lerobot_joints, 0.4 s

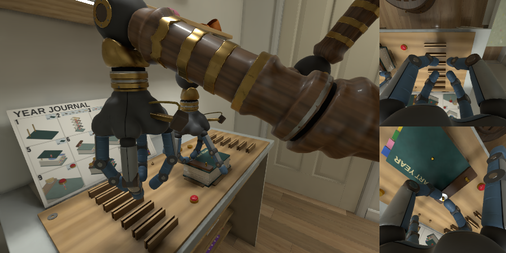R joints 7 26 -57 80 22 -95 -41, 586 72 873, -1 0 -100, 0 100 0, 14, tips 0 -16 162, 131 0 170, -1 18 162, -121 0 175. L joints -20 0 32 115 0 -115 -57, 511 330 961, 0 0 -100, -71 71 0, 34, tips 0 27 179, 26 0 179, 0 -26 179, -26 0 179. Torso joints 578. Base. Camera 249 504 1168, 59 -75 -30, -79 -61 -1
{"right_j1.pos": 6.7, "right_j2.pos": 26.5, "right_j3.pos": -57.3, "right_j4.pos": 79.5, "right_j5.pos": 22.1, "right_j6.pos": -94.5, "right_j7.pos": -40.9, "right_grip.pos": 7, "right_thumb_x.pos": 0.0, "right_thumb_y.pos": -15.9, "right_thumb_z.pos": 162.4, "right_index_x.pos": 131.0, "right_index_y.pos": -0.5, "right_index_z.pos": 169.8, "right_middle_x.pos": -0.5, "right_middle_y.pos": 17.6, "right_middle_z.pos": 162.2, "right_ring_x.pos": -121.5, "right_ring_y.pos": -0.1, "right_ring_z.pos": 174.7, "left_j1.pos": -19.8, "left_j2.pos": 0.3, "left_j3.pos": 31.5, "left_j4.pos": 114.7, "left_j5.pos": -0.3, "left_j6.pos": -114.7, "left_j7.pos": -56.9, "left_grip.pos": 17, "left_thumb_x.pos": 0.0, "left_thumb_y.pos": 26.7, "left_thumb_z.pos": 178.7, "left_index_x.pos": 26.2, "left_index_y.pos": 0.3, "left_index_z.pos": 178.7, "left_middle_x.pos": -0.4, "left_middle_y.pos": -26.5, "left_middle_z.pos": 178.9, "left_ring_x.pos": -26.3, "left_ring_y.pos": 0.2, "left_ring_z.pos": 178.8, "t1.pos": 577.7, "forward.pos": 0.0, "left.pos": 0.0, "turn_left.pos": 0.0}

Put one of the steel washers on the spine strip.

{"right_j1.pos": 6.8, "right_j2.pos": 26.5, "right_j3.pos": -57.3, "right_j4.pos": 79.6, "right_j5.pos": 22.1, "right_j6.pos": -94.5, "right_j7.pos": -40.9, "right_grip.pos": 10, "right_thumb_x.pos": 0.0, "right_thumb_y.pos": -18.9, "right_thumb_z.pos": 162.1, "right_index_x.pos": 130.7, "right_index_y.pos": -0.5, "right_index_z.pos": 170.8, "right_middle_x.pos": -0.6, "right_middle_y.pos": 20.9, "right_middle_z.pos": 162.2, "right_ring_x.pos": -121.7, "right_ring_y.pos": -0.1, "right_ring_z.pos": 174.2, "left_j1.pos": -19.8, "left_j2.pos": 0.3, "left_j3.pos": 31.5, "left_j4.pos": 114.7, "left_j5.pos": -0.3, "left_j6.pos": -114.7, "left_j7.pos": -56.9, "left_grip.pos": 17, "left_thumb_x.pos": 0.0, "left_thumb_y.pos": 26.5, "left_thumb_z.pos": 178.9, "left_index_x.pos": 25.9, "left_index_y.pos": 0.1, "left_index_z.pos": 179.0, "left_middle_x.pos": -0.6, "left_middle_y.pos": -26.3, "left_middle_z.pos": 178.7, "left_ring_x.pos": -26.9, "left_ring_y.pos": 0.1, "left_ring_z.pos": 179.3, "t1.pos": 577.7, "forward.pos": 0.1, "left.pos": 0.1, "turn_left.pos": 0.0}
